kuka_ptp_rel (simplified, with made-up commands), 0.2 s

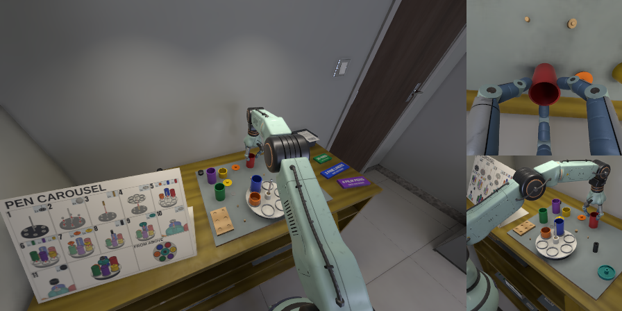R joints 15 54 42 2 75 -80, 656 -181 91, 3 -1 -100, 44 90 1, 44, tips 0 -29 146, 26 15 146, -27 15 146. Torso joints 293. Base. Camera 51 177 649, 72 -30 -62, -38 -93 0

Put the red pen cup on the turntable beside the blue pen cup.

PTP_REL {A1 -0.02, A2 -0.79, A3 0.91, A4 0.00, A5 -0.13, A6 0.01}
GRIP(29.0)
SET_thumb({thumb_x 0.0, thumb_y 1.0, thumb_z -0.3})
SET_index({index_x -1.4, index_y -1.4, index_z -0.4})
SET_middle({middle_x 1.2, middle_y 0.4, middle_z -0.5})
